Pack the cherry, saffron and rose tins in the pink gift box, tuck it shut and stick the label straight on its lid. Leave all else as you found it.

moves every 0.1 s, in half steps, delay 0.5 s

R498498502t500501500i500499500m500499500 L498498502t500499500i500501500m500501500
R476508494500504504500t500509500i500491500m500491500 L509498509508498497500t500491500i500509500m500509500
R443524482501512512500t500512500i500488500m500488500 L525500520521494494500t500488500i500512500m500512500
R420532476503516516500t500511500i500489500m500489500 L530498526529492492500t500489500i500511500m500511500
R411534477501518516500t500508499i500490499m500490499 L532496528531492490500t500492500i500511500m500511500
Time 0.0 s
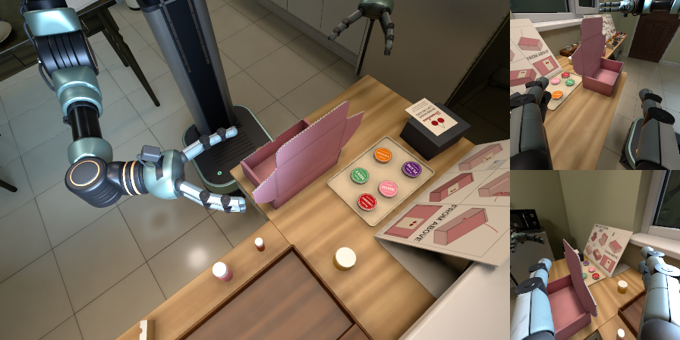C560 R482604310599507512513499401126t500425646i512574647m488574647e392590375 L559629416455529415412502547126t500575645i512426647m488426647e540571517

R411530481501518516500t500506500i500489500m500489500 L530494524531492488500t500493500i500511500m500511500
R411528483501516518500t500506500i500489500m500489500 L531494520531490488500t500494500i500511500m500511500
R413524485501516520500t500506500i500488500m500488500 L525492516531490488500t500494500i500511500m500511500
R409522487499516520500t500507500i500489500m500489500 L519490511529490486500t500494500i500511500m500511500
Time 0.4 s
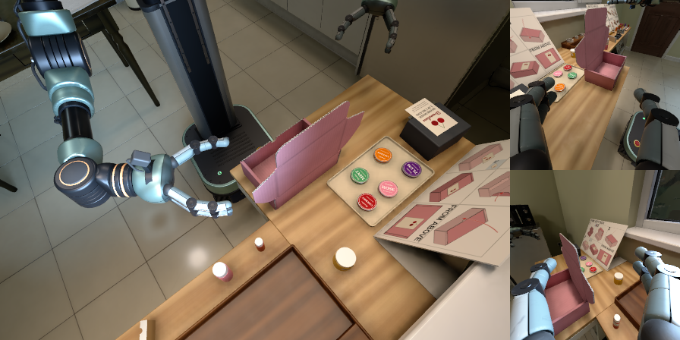C560 R474608308599513507507501400111t500435646i512563647m488563647e388591376 L563630419459539418411500545112t500565646i512436647m488436647e543566518

R408516491499516520500t500508500i500489500m500489500 L508490505523494488500t500493500i500511500m500511500e564382443
R408510495499514520500t500508500i500488500m500488500 L498496500517496493500t500492500i500504500m500504500e546416443
R430506499499510516500t500509500i500488500m500488500 Lt500491500i500504500m500504500
R468500502t500509500i500488500m500488500 Lt500491500
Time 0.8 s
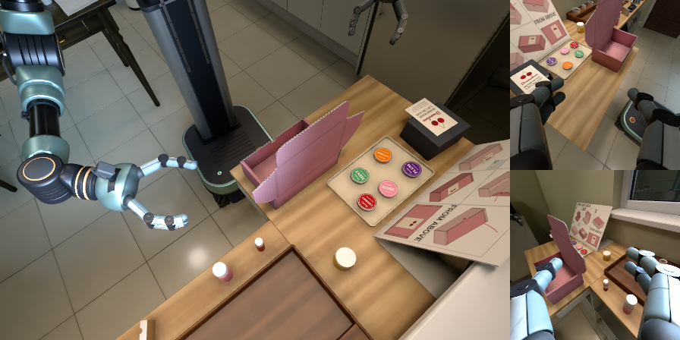C560 R455615303596526495494501400091t500443646i512551647m488551647e372590379 L570630424468560427408498538091t500557646i512449647m488449647e553549521

Rt500509500i500488500m500488500 Lt500499500i500504500m500504500
R502498502t500511500i500489500m500489500 Lt500487498i500513498m500513498
Rt500512500i500494500m500494500 Lt500498499i500502499m500502499
Rt500512500i500496500m500496500 Lt500485498i500508499m500508499
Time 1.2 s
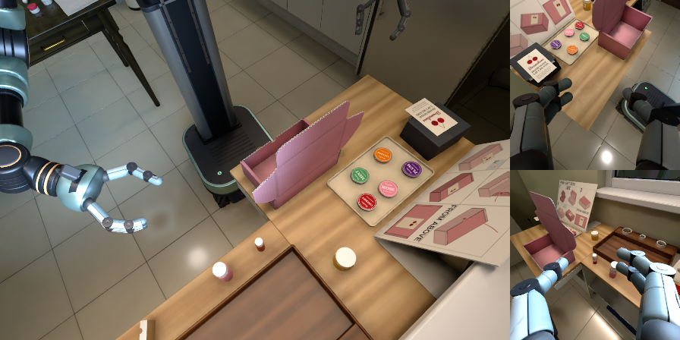C560 R436619301590541484483499401068t500452646i512537647m488537647e354585383 L572629424476573436406498533073t500548646i512459647m488459647e565527511

Rt500509500i500499500m500499500 Lt500503501i500494501m500494501
R494498502t500509498i500492498m500492498
Rt500505500i500499500m500499500 Lt500507501
Rt500511497i500492498m500492498 Lt500503500i500497500m500497500
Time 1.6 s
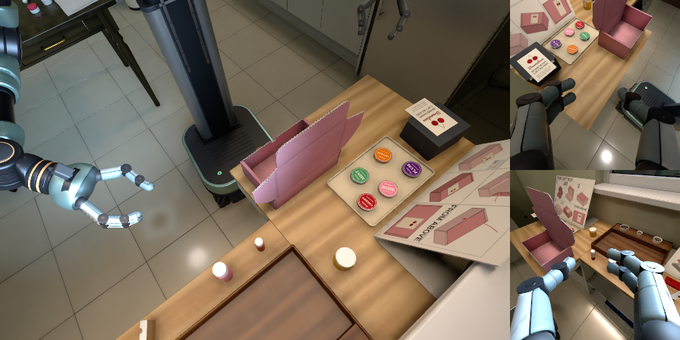C560 R434619301589542483482498402043t500464646i512524647m488524647e351583383 L572629425476573436406498533055t500539645i512467646m488467646e565527510

Rt500501501i500503501m500503501
hold
B500500499
Rt500498500i500502500m500502500 B504498490
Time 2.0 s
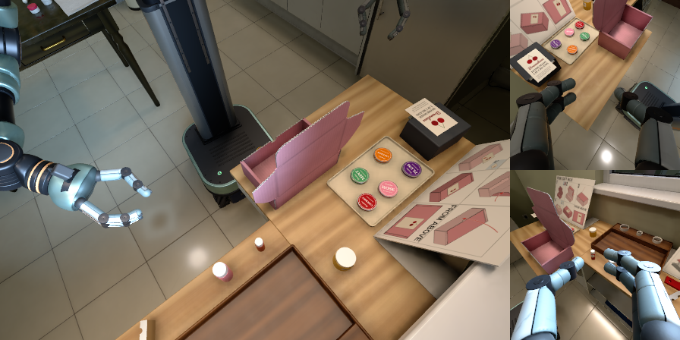C560 R433619301589542483482498402026t500476645i512519646m488519646e351583383 L572629425476573436406498534058t500538646i512463647m488463647e565527510

B511493474
B518489458
B522486446
L495498492 B522486446
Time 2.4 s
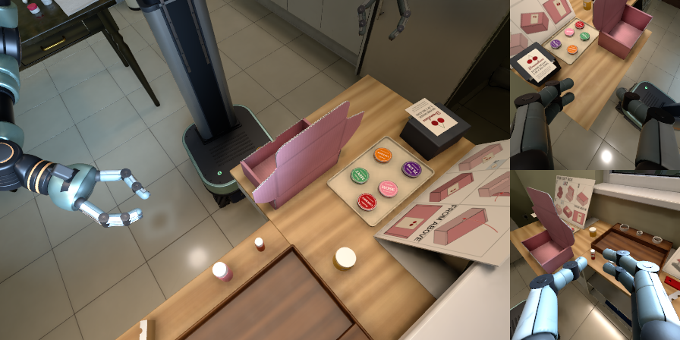C560 R433619301589542483482498402024t500479646i512520647m488520647e351583383 L572629425476573436406498534062t500540646i512461647m488461647e565527510

B519487453
B513492468
B505497486
hold
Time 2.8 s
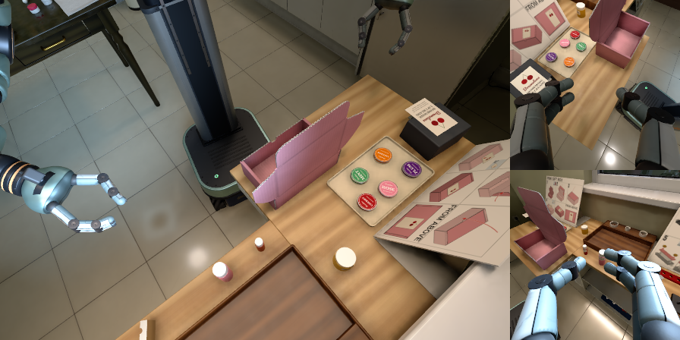C560 R418619296587542474473498404026t500478645i512521647m488521647e345583385 L568629406470573438409499542062t500540646i512461647m488461647e568527496

hold
hold
hold
hold
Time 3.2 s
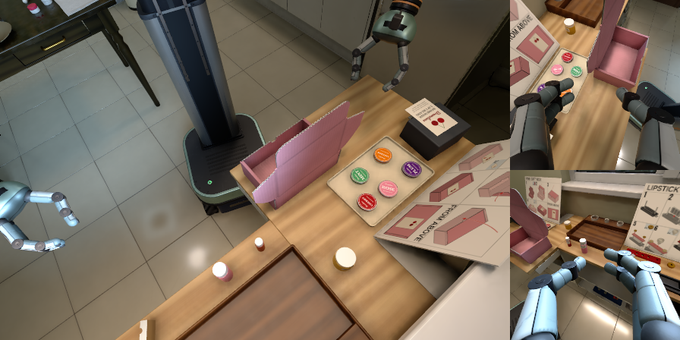C560 R397620289584542465461499408026t500478645i512521647m488521647e335583388 L559629380463573443415498553062t500540646i512461647m488461647e571527467

hold
hold
hold
hold
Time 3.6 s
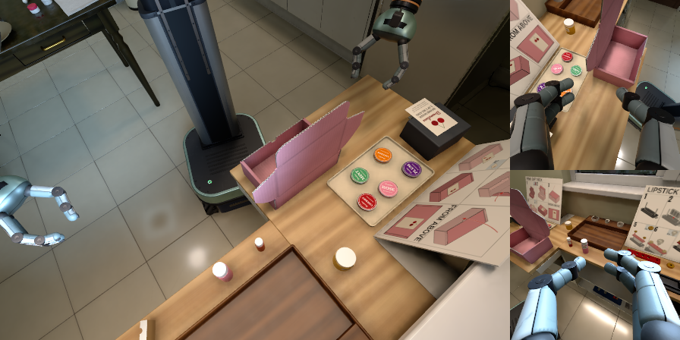C560 R398619291583542464461498408026t500478645i512521647m488521647e334583388 L560629382463573442415498553062t500540646i512461647m488461647e571527467

L498498502
R498510500e502512498 L498508500e500510500
R498526500e502528498 L498524502e500526500
R500538502e502540500 L500538502e500540502
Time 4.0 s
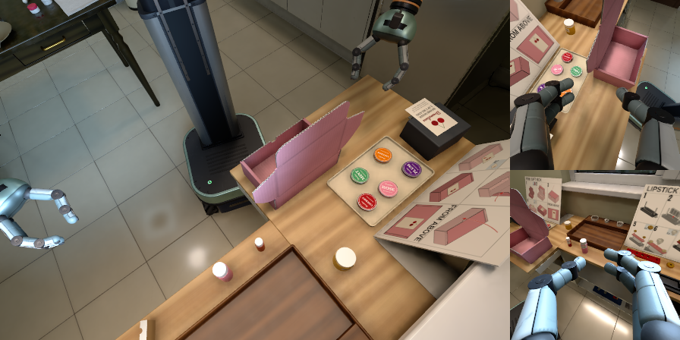C560 R398619290584542464461498408026t500478645i512521647m488521647e335583388 L560629381463573443415498553062t500540646i512461647m488461647e571527467

R500548502e504546500 L500550502e497552508
R500552502e506548500 L500552500e495558514
R498548502e504546498 L500550500e495556514
R498544502e502544500 L498548500e500546502
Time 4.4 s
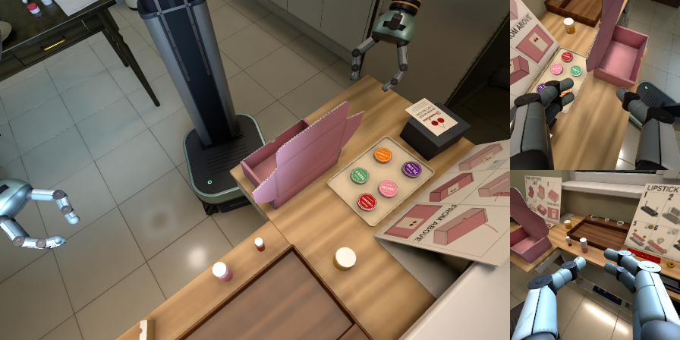C560 R398621290583542464462498408026t500478645i512521647m488521647e335584388 L560631381463573442415498553062t500540646i512461647m488461647e571527467

R498536502e498542500 L498540498e505528486
R500524502e494534500 L500528498e508518479
R500510502
hold
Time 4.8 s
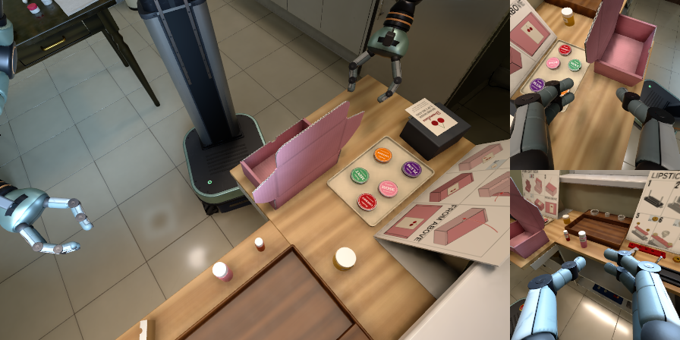C560 R398632290583542464461498408026t500478645i512521647m488521647e335593388 L560641382464573442415499552062t500540646i512461647m488461647e571538468

R498498502
hold
hold
L498494498498502502500e488532527
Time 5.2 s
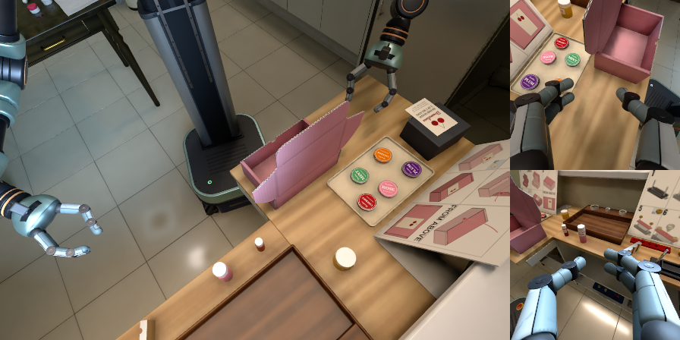C560 R398639290584542464462498408026t500478645i512521647m488521647e335602388 L560649381463573442415498553062t500540646i512461647m488461647e571546467

L501496492
L505506490500500496500
L507512490
L505510488502500496500
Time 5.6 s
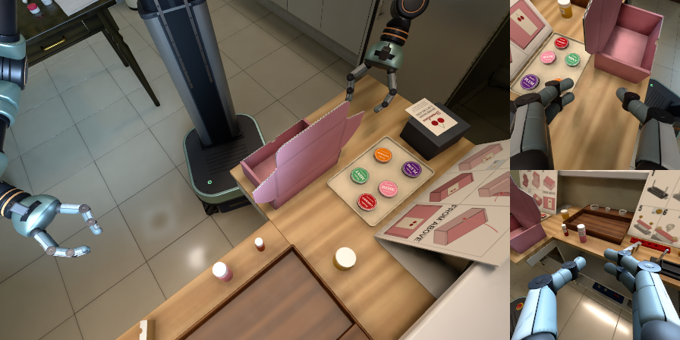C560 R398639290584542464462498408026t500478645i512521647m488521647e335603388 L560649381463573442415499553062t500540646i512461647m488461647e571546467

L503506488
L505506488500500496500
L505506490
L503504490500502498500
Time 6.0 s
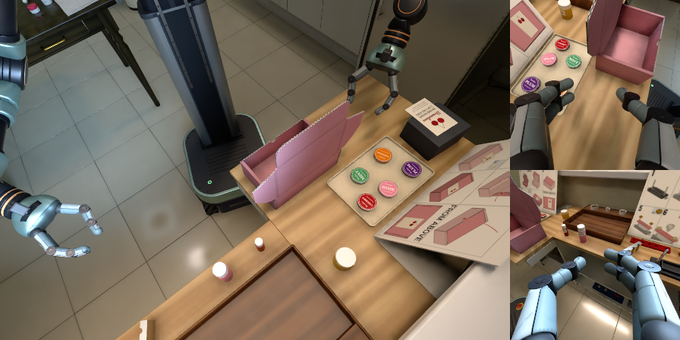C560 R398639290584542464462498408026t500478645i512521647m488521647e335603388 L561650379463573442416499554062t500540646i512461647m488461647e567558474

L503504490500502498500
L503504488
L505506488500500498500
L508510479500502496500
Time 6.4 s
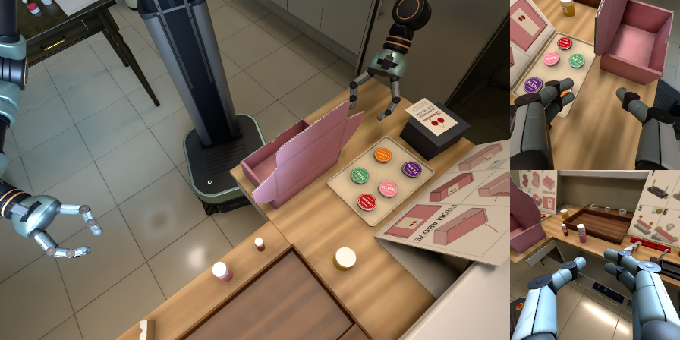C560 R398639290583542464461498408026t500478645i512521647m488521647e335603388 L562652376464574443416500554062t500540646i512461647m488461647e563569476

L518524453501504492500
L519534429501504490500
L514534419501504490500
L506528416503504490500
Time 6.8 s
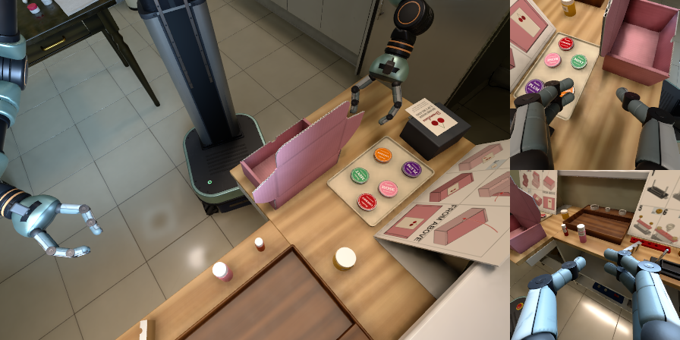C560 R398639290583542464461498408026t500478645i512521647m488521647e335603388 L563653374464575444416501555062t500540646i512461647m488461647e560576475

L496522417503504492500
L486516417500502494500
L478510416
L474508416500500496500
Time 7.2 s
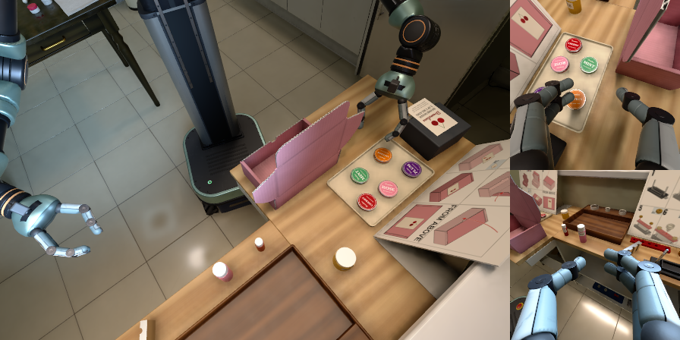C560 R398639290583542464461498408026t500478645i512521647m488521647e335603388 L566659362467576445418505557062t500540646i512461647m488461647e552592466

L474508416500500496500
L477506430
L485500463500500498500
L495498488
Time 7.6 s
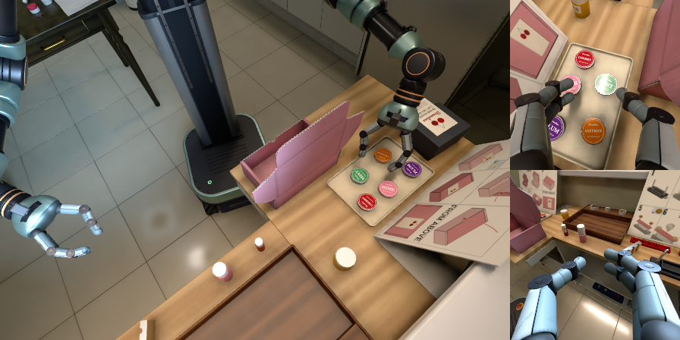C560 R398639290583542464461498408026t500478645i512521647m488521647e335603388 L566664345468578446420508559062t500540646i512461647m488461647e543604444

hold
hold
hold
hold
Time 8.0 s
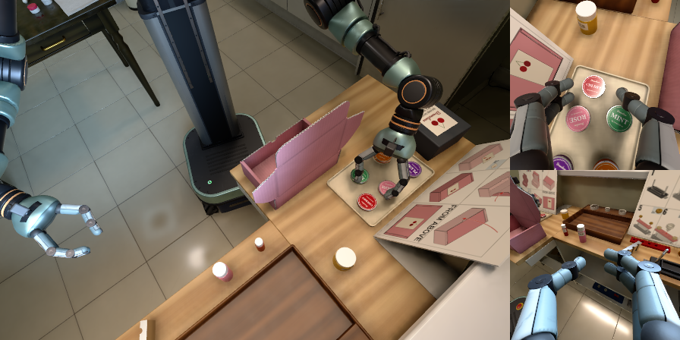C560 R398639290583542464461498408026t500478645i512521647m488521647e335603388 L560666327470579447420509559062t500540646i512461647m488461647e537605425

hold
hold
L500496504
hold
hold
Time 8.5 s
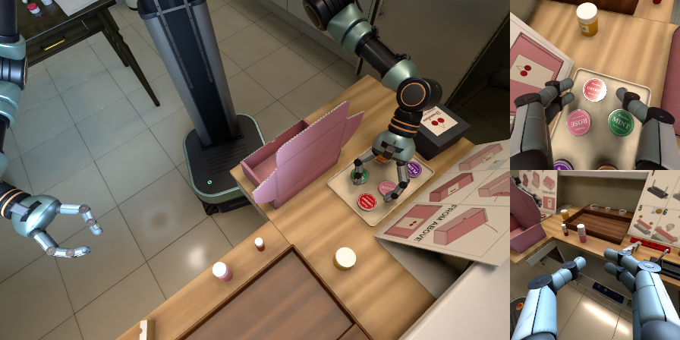C560 R398639290584542464461498408026t500478645i512521647m488521647e334603388 L560666326470579447420510559062t500540646i512461647m488461647e536605424

hold
L496520496
L493542487
L491544485
L491536489
